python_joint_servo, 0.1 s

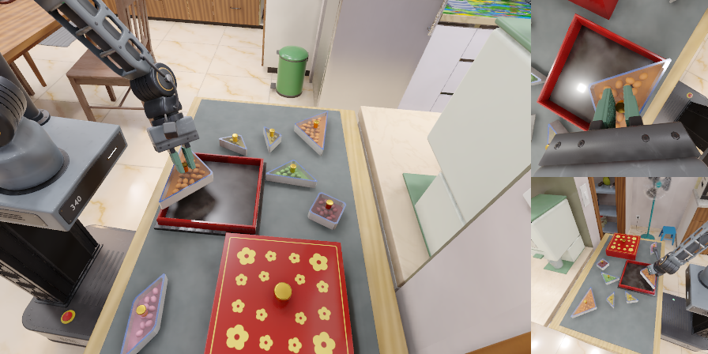R joints -24 15 134 -62 37 -54, 420 52 112, 36 -42 -83, -76 -65 0, 16. Torso joints 523. Camera 647 -380 599, -6 66 -75, 99 14 5
arm.servo_j([-0.422, 0.264, 2.342, -1.076, 0.647, -0.941])
arm.gripper.move(0.016)
torso.move(0.523)

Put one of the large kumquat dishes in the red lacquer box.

arm.servo_j([-0.424, 0.268, 2.342, -1.085, 0.649, -0.931])
arm.gripper.move(0.000)
